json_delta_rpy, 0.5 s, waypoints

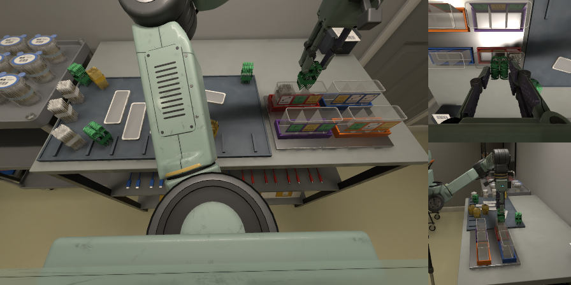R 608 -266 168, 0 0 -100, 0 100 0, 38. Base. Head -1 60. Camera 223 -1 433, 50 -1 -87, -2 -100 0

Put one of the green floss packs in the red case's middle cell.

{"arm": {"position": {"x": 0.5, "y": 0.2, "z": -48.0}, "rotation": {"roll": -0.5, "pitch": 0.0, "yaw": 0.5}, "grip": 0.30}}
